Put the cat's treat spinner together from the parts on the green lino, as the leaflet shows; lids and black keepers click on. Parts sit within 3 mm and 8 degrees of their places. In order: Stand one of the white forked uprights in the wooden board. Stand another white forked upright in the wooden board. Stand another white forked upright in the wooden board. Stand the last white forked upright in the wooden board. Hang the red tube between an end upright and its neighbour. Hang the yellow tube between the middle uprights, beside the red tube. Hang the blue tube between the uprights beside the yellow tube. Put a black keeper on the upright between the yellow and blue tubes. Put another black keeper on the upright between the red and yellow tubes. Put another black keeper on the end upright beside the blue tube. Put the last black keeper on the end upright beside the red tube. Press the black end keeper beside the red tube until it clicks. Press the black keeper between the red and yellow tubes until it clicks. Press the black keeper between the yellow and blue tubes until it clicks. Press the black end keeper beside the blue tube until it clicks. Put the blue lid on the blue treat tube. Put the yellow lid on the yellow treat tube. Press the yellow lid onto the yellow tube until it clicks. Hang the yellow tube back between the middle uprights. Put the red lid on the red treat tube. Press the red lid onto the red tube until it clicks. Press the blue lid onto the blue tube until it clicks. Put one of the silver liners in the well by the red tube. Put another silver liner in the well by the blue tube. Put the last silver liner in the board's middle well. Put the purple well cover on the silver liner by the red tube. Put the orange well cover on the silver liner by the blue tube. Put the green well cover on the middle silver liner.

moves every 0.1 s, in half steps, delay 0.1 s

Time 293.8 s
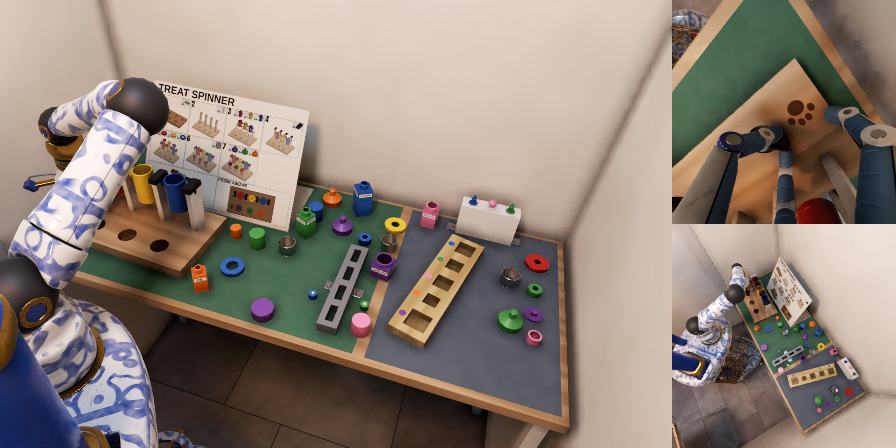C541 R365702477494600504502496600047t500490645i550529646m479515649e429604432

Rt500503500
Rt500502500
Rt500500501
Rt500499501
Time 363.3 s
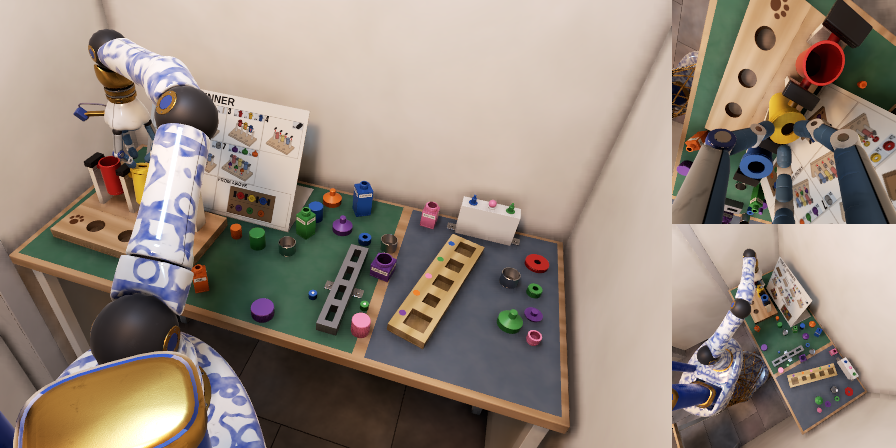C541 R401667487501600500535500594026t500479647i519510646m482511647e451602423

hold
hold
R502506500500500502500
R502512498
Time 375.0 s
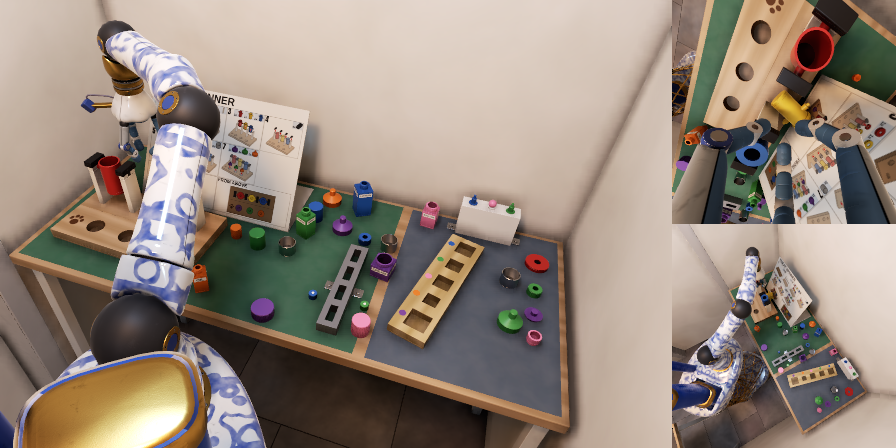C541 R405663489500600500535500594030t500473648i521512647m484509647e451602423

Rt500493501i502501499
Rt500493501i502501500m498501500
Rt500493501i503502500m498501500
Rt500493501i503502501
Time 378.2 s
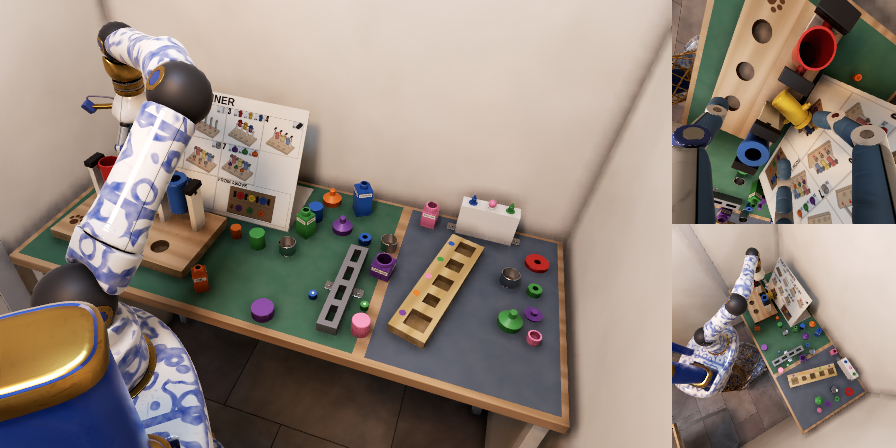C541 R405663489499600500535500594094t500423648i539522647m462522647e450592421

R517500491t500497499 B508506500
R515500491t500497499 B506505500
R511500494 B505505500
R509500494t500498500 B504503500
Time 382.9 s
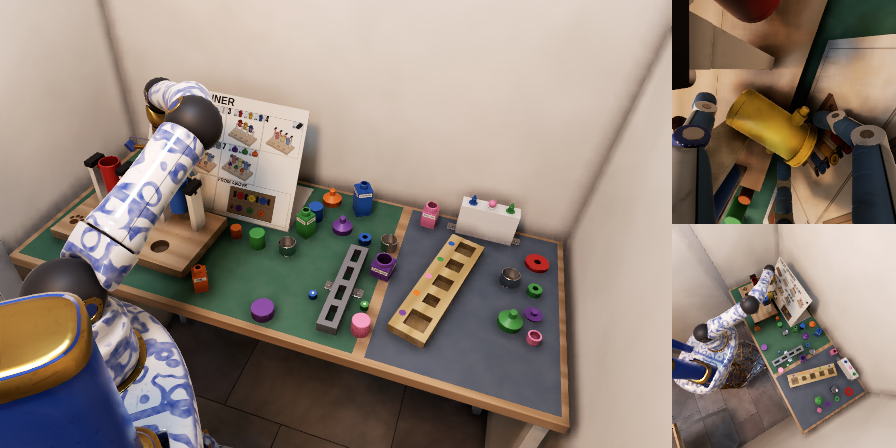C541 R412698498496599488554512583102t500412645i539522647m461522647e449612436

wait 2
Ri496498500m504498500
hold
Ri496498500m504498500
Ri496498500m504498500
Ri496498500m504498500
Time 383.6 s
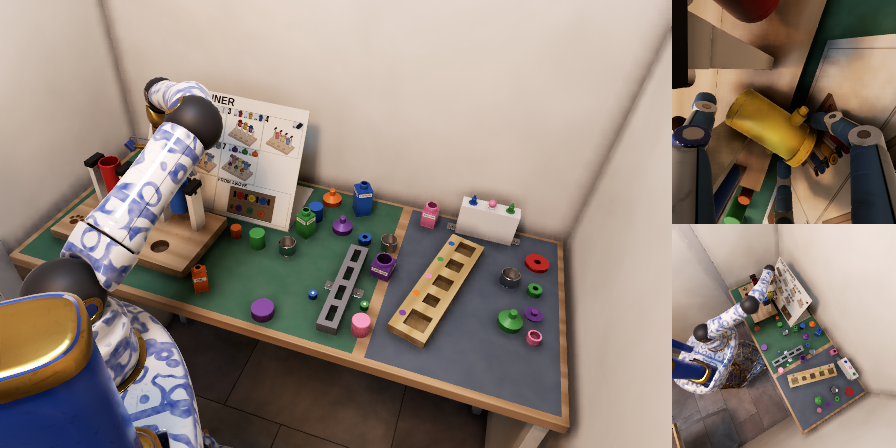C541 R412698498496599488554512583097t500412645i535520647m465520647e449612436

Ri496498500m504498500
Ri496498499m504497499
Ri495497499m505497499
Ri495498499
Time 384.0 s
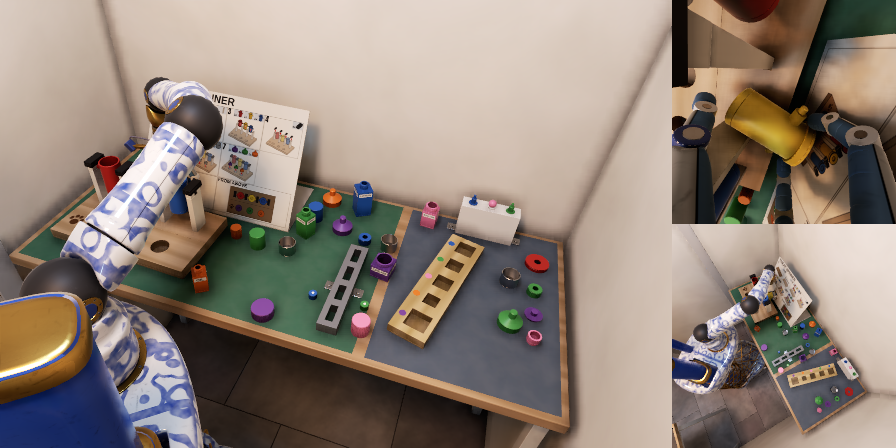C541 R412698498496599488554512583094t500412645i533518647m466518647e449612436

Ri495499499m506499499
Ri494500499m506500499
Rm507501499
R500498500
R500492498
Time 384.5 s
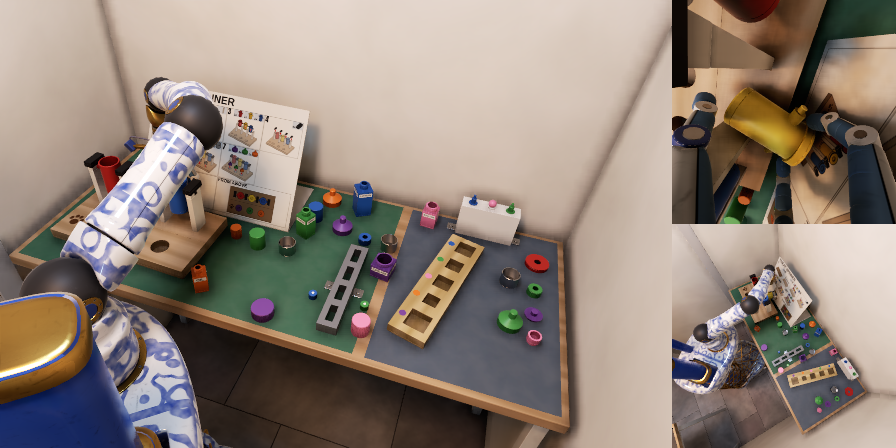C541 R412698498496599488554512583093t500412645i533518647m467518647e449612436

R497486496
R497480496
R495476497
R495474495
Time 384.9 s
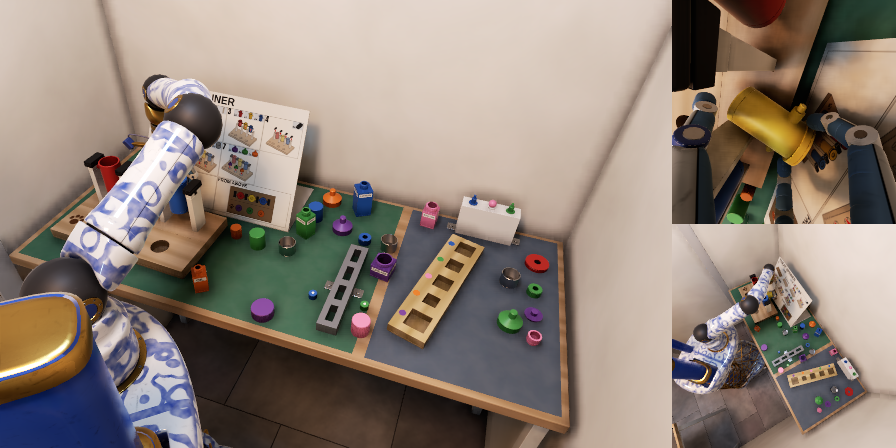C541 R412696497496599488554512583094t500412645i533518647m467519647e449611435

R495476495
R497482496
R498490498
hold
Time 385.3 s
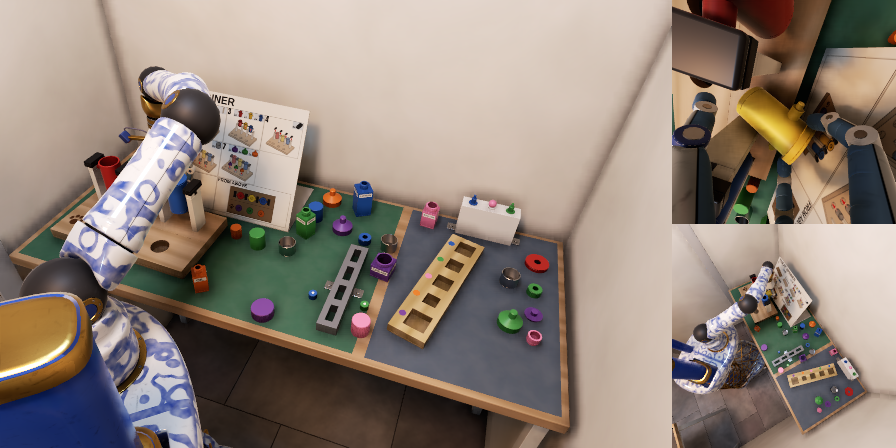C541 R411691497496599488554512583094t500412645i533518647m467519647e449608434

hold
hold
hold
hold
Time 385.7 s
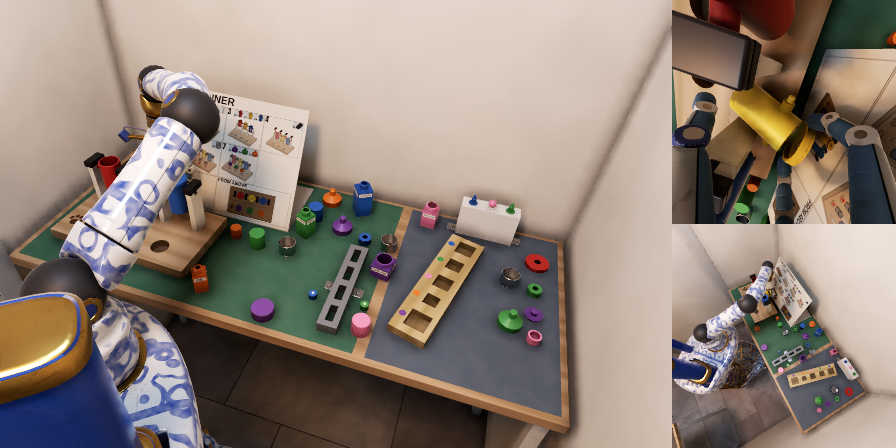C541 R411691497496599488554512583094t500412645i533518647m467519647e449608434

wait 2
R500508498t500501500
R500516498
R502520500
R502518502
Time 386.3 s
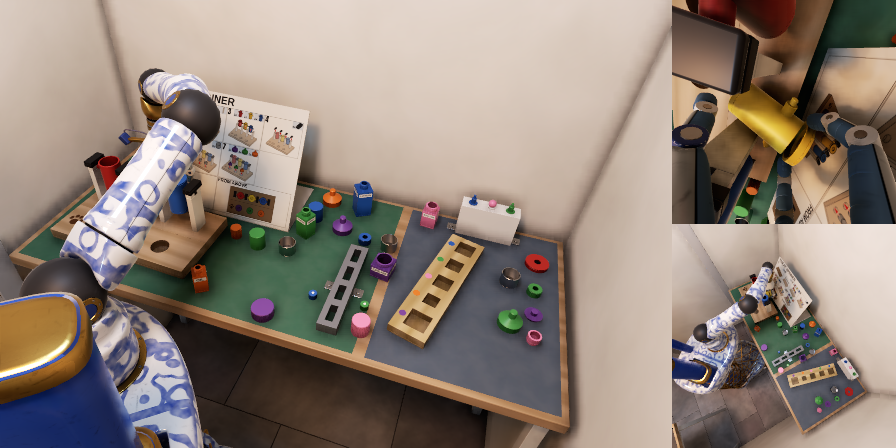C541 R411694496496599488554512583093t500413645i533518647m467519647e449609434

R502516502
R500514502
R500510500
R500506500
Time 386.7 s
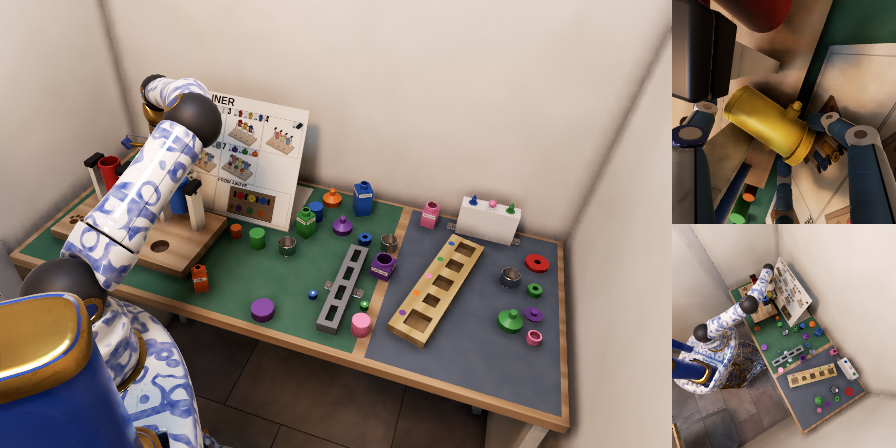C541 R411697497496599488554512583093t500413645i533518647m467519647e449611435

hold
hold
hold
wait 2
Rt500503500i493497500m506495500
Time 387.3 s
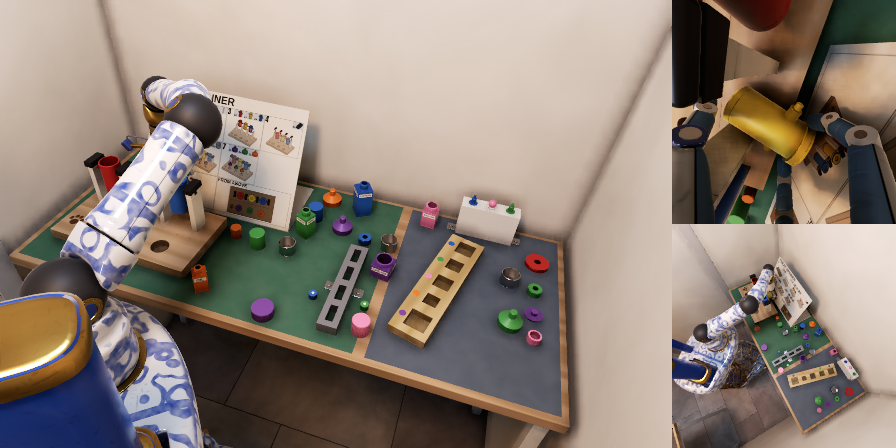C541 R411697497496599488554512583093t500413645i533518647m467519647e449611435

hold
Rt500504500
Rt500507501i493499499m507499499
hold
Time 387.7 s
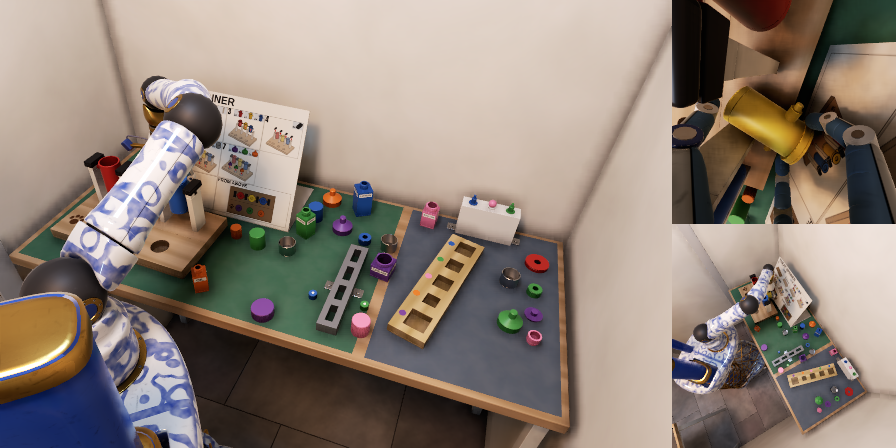C541 R411697497496599488554512583089t500416645i533517648m467516648e449611435

Rm507501499
hold
hold
hold
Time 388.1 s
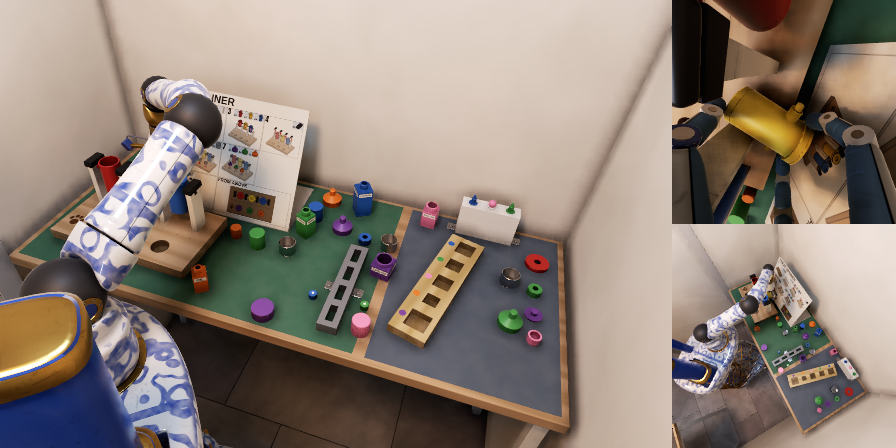C541 R411697497496599488554512583085t500422646i533517648m467517648e449611435

Rt500506501
hold
hold
hold
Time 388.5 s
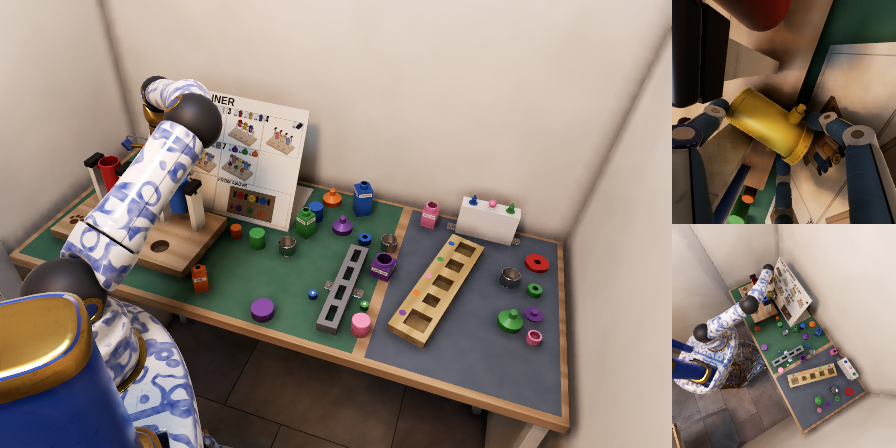C541 R411697497496599488554512583083t500426647i533518648m467519648e449611435

Rt500502500m507498499
Rt500501500
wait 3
R500496500
R498492500500498500500
R496486503502496500500
R496482503502492500500
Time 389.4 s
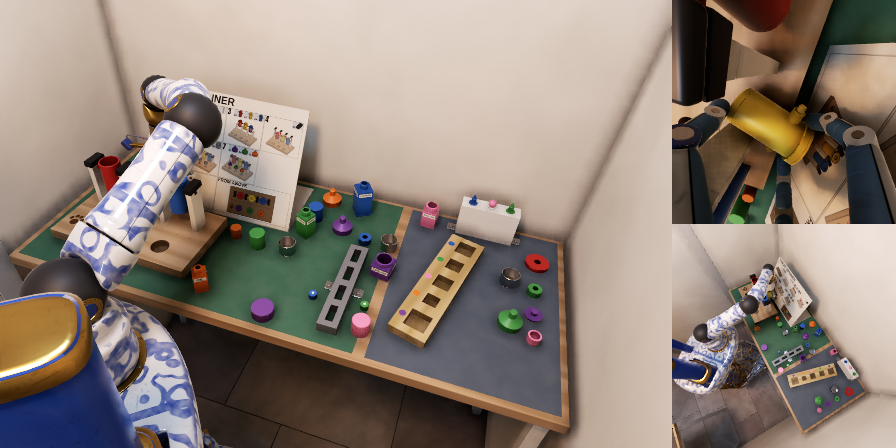C541 R411696497496599488554512583084t500426646i533518648m467519648e449611435

R492472501502488500500
R486464502504484499500
R482456503508480497500
R484456501510480496500
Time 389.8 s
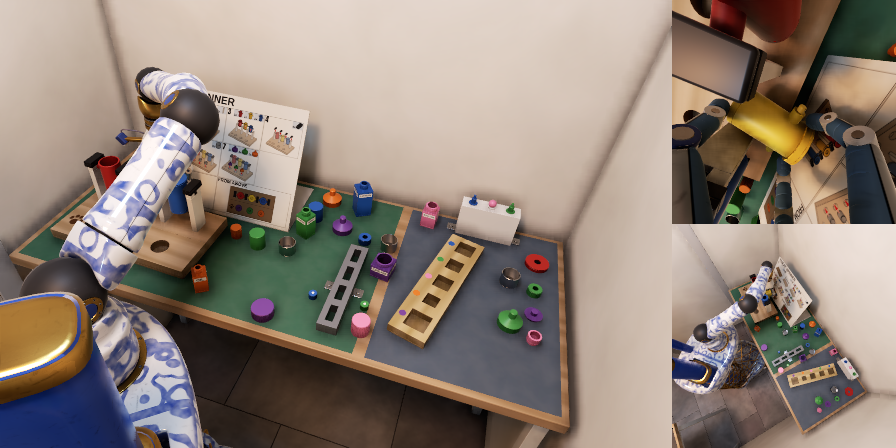C541 R409691497497599490547510588084t500426646i533518648m467519648e448608434

R490470500508486499500
hold
R500498500500500500500
hold
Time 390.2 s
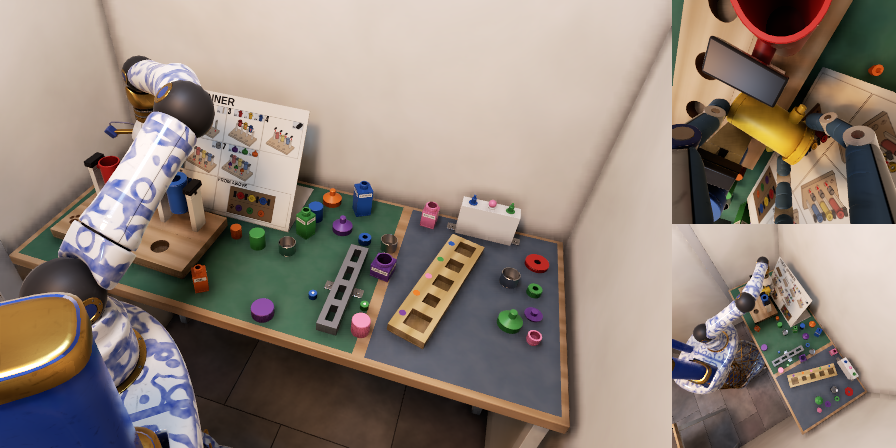C541 R407685498500600495538505592084t500426646i533518648m467519648e447605433

hold
R494478499508494497500
R489458496517488495500
R488446492525488492500
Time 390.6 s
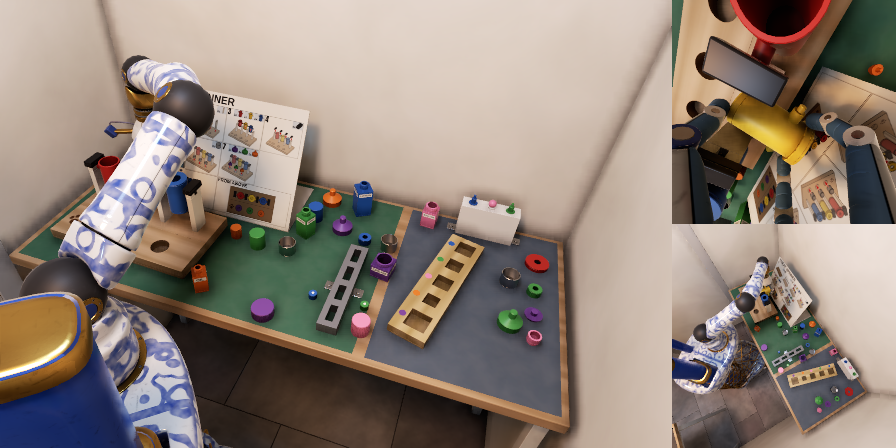C541 R406682498501600498536501593084t500426646i533518648m467519648e447601430

R492448489527492491500
R494452487529496491500
R495458483531498491500
R494464479530500489500
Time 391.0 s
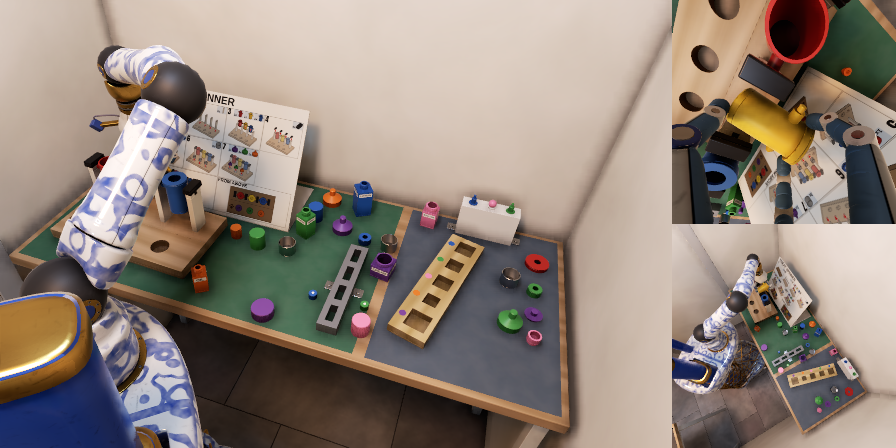C541 R405673497507598516531483594084t500426646i533518648m467519648e447591423

R492468475530500489500
R489472471532500488500
R488478466532500488500
R486488464530500489500
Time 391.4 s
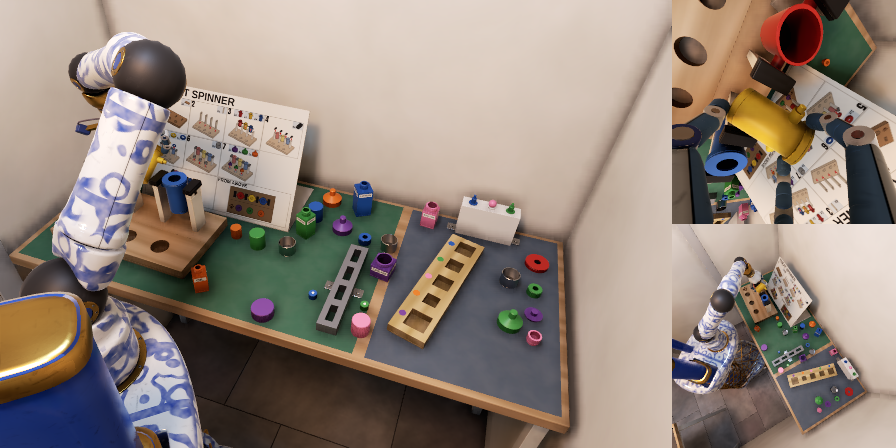C541 R404666493515591538528459587084t500426646i533518648m467519648e443579410

R487496462530502489500
R485502460530502489500
R484504456529504489500
R482504454527508489500
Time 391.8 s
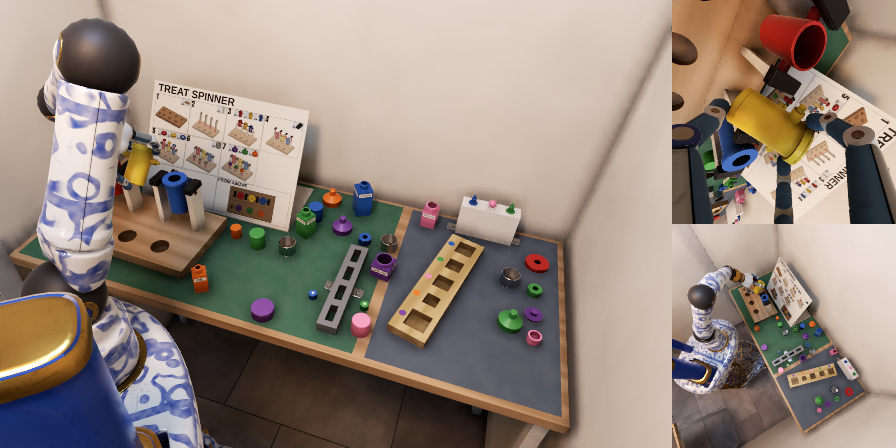C541 R400665484523577560523436573084t500426646i533518648m467519648e429568397

R480506455527510489500
R476512457525510490500
R473520460523512490500
R469528465517514493500
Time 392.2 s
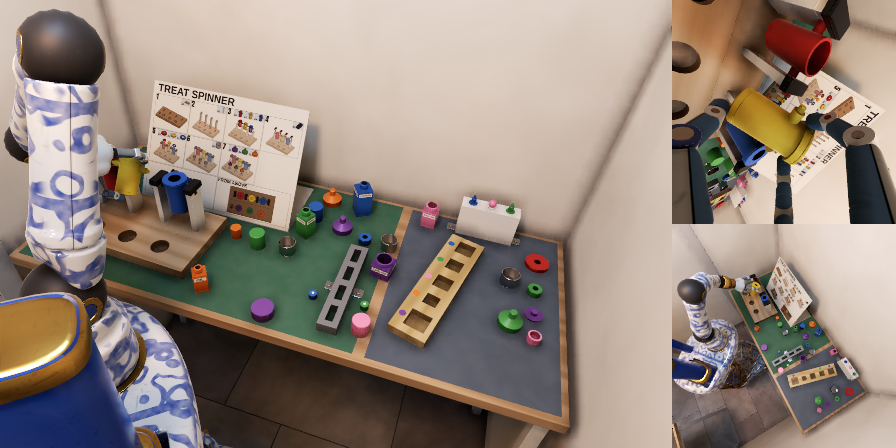C541 R397665476531564570522423560084t500426646i533518648m467519648e423567399

R465536472513512494500
R459542485507508495500e473562598
R455546496502506498500e481574601
R458548503e485578590
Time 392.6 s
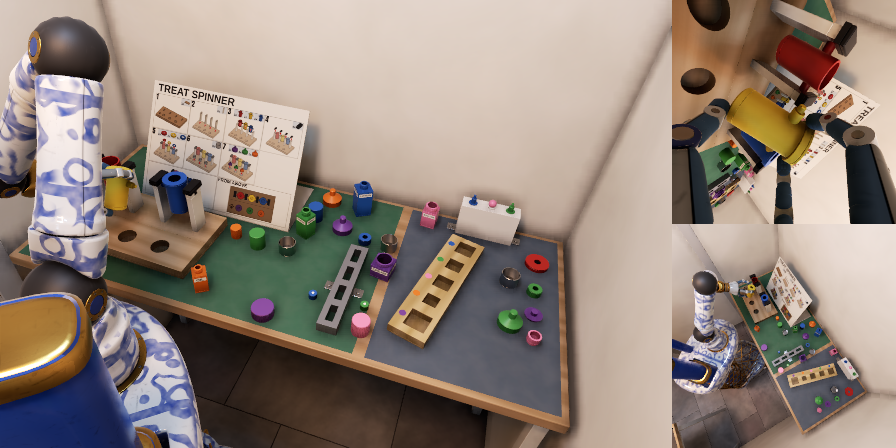C541 R389672471540555574522416550084t500426646i533518648m467519648e417576416

R464546504500502500500e487574573
R480538503e493560554
R495530505e500542535
R503524508e504526522
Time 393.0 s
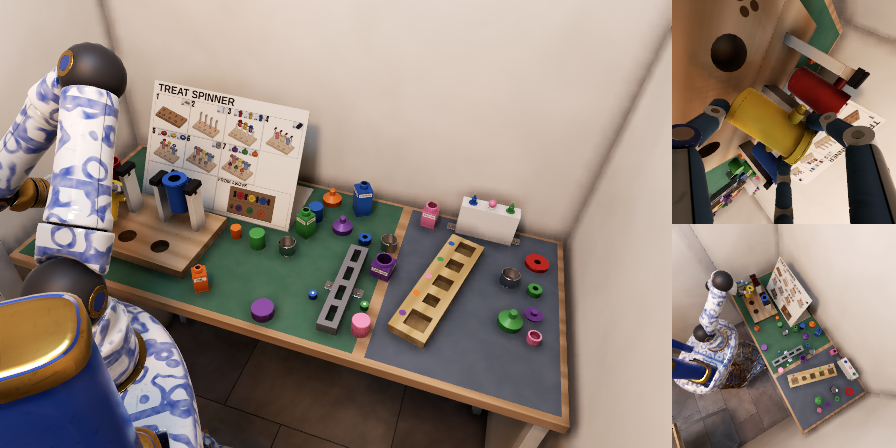C541 R382681472542555573523416550084t500426646i533518648m467519648e415591432

R506520511
R506510509
hold
hold
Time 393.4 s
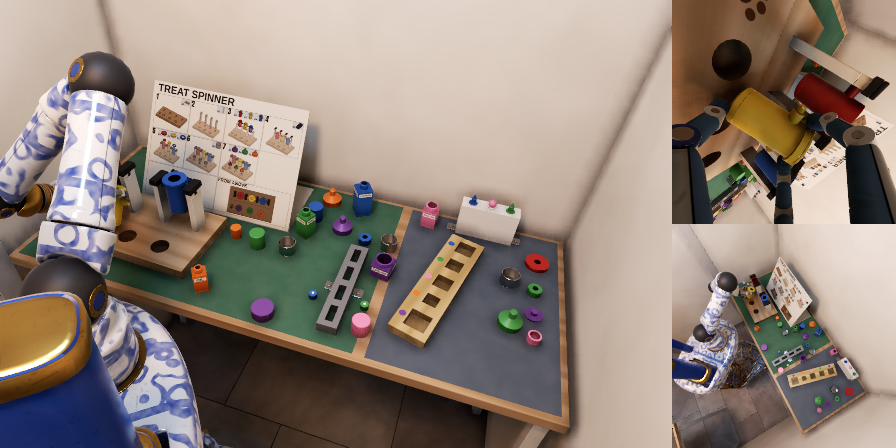C541 R383686474541555573523416550084t500426646i533518648m467519648e416595435

hold
hold
R502502502e505510505
R503506504e510518510
R503508506e513522514
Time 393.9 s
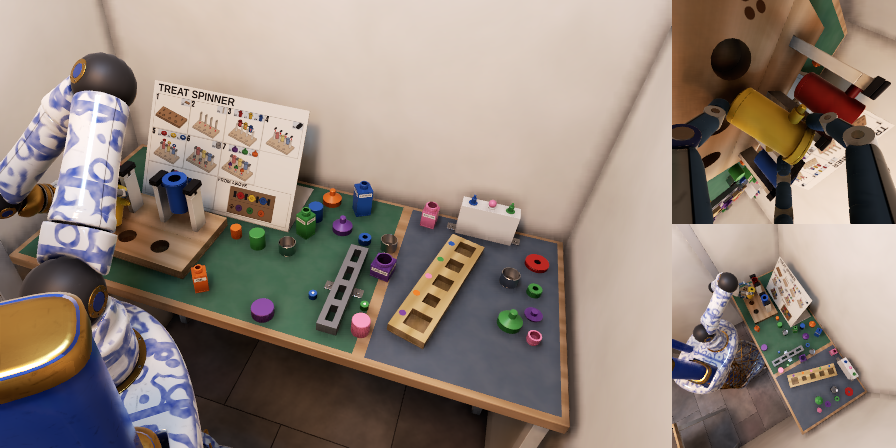C541 R383686474541555573523416550084t500426646i533518648m467519648e416596435

R503508504e510520512
R502506502e505514507
R500504500
R500502500
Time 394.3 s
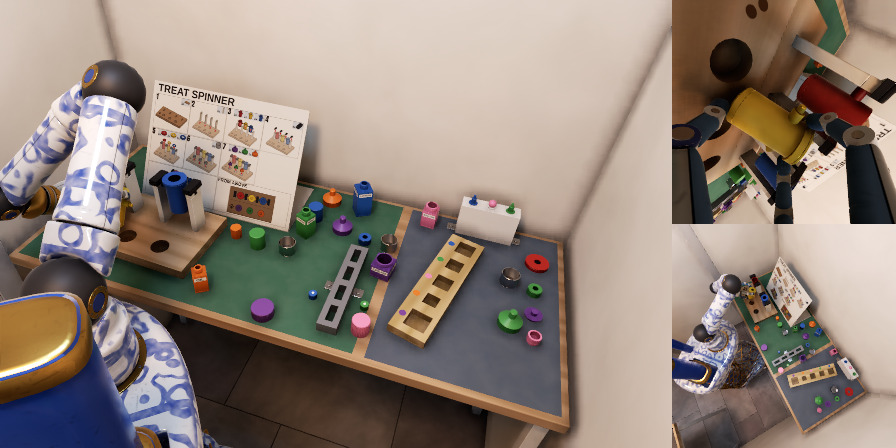C541 R384688474541555573523416550084t500426646i533518648m467519648e418599438

R500502500
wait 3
Rt500501501
R500502500t500500501
hold
Rt500499500
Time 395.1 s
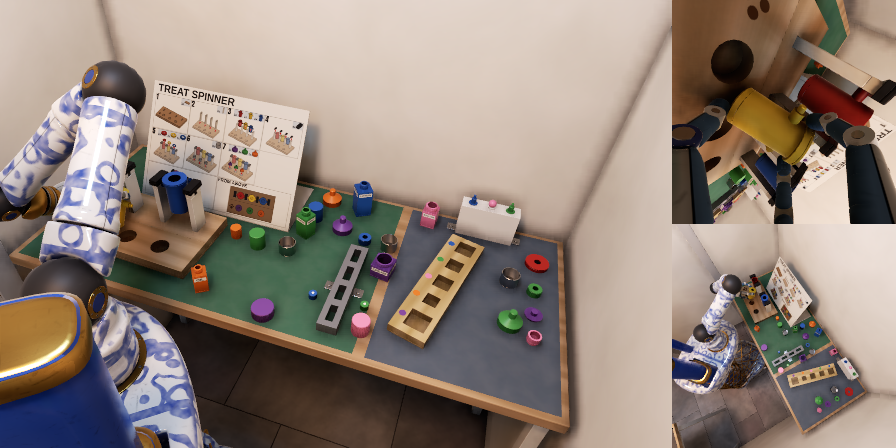C541 R384688474541555573523416550084t500426647i533518648m467519648e418600438

hold
hold
Rt500501499i509505501m491505501
R500502500t500501498i510506501m490506501
Rt500500498
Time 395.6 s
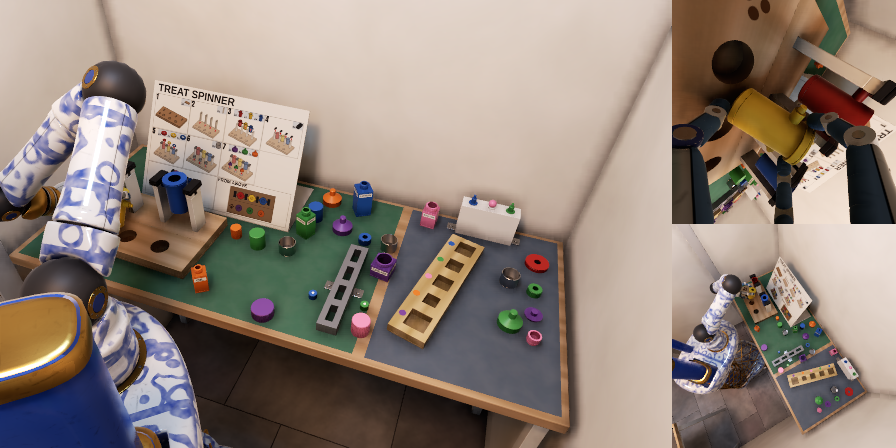C541 R384688474541555573523417550087t500427647i535520648m465520649e418600438

Rt500500499i508505499m492504499
Rt500500501
Rt500501501m497502498
Rt500501501i501501499
